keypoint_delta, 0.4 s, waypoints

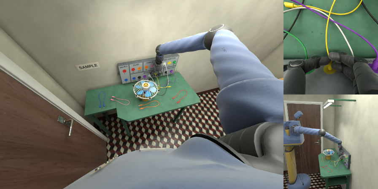R 166 785 872, -2 99 12, -98 0 -19, 0, tips 0 -14 159, 15 3 160, -15 12 161. Base. Head -12 53. Camera 855, 0 80 60, 100 0 0

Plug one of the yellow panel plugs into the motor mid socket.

R500500500506500502493500499t500495500i500513500m500505499 B500500500
